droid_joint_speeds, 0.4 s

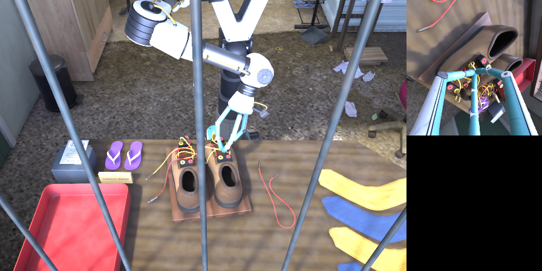R joints 103 25 -117 109 -109 87 -25, 502 -140 927, 31 -38 -87, 27 -84 47, 1, tips 0 -5 199, 9 5 199, -5 3 199. Torso joints 397. Base. Camera 1298 -304 1835, -69 8 -72, 14 99 -2

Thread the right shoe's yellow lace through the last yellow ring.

[0.05, 0.23, 0.00, 0.17, -0.09, -0.26, -0.17, 1.00, 0.000, 0.000, 0.000, 0.000, 0.000, 0.000, 0.000, 0.000, 0.000, -0.001, 0.000, 0.000, 0.000]
